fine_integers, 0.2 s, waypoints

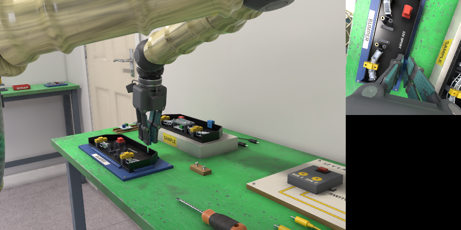R 563 -1 68, -1 17 -98, 100 0 -1, 11. Camera 107 -867 350, 52 83 -22, 84 -54 -4
56313,-85,6833,-21324,-21225,-1784,1137

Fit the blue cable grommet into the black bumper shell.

56358,-3,6159,-21386,-21194,-1795,733
